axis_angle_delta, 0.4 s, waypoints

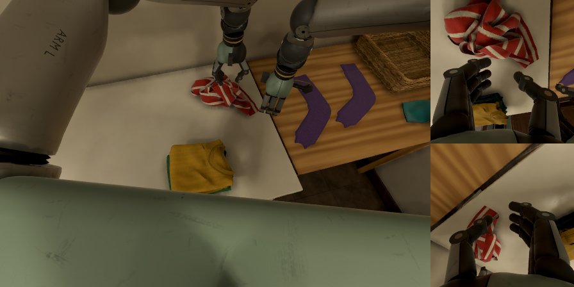R 551 -147 944, -2 3 -100, -98 18 2, 29, tips 0 -26 145, 23 20 146, 0 20 146, -23 21 146. L 633 4 976, -1 0 -100, -4 -100 0, 40, tips 0 30 144, 23 -28 146, 0 -28 146, -23 -28 146. Base. Head 6 64. Camera 118 4 1496, 43 4 -90, 10 -100 0

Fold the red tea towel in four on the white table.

right position: 2.7 1.2 -1.2; rotation: 0.01 -0.04 1.00 17.5; gripper: 2.6; thumb: 0.0 0.3 0.0; index: 0.0 -0.1 0.0; middle: 0.0 0.1 0.0; ring: 0.0 0.0 0.0
left position: 2.1 2.8 -0.6; rotation: 0.02 0.03 -1.00 6.3; gripper: 4.5; thumb: 0.0 0.3 0.0; index: 0.0 -0.3 0.0; middle: 0.0 -0.2 0.1; ring: 0.0 -0.3 0.0
base: 0.0 0.0 0.0
